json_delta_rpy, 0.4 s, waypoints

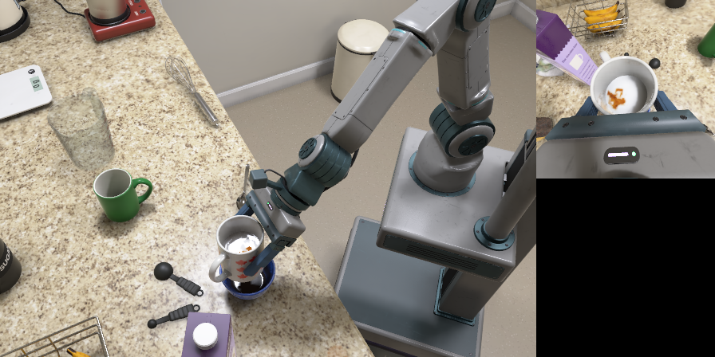R 406 483 133, 48 55 -69, 71 -70 -7, 82. Camera 212 889 921, 20 -58 -79, -94 -33 0

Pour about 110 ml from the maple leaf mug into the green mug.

{"arm": {"position": {"x": 101.7, "y": -3.6, "z": 12.4}, "rotation": {"roll": 5.4, "pitch": 4.9, "yaw": -14.7}, "grip": 0.65}}
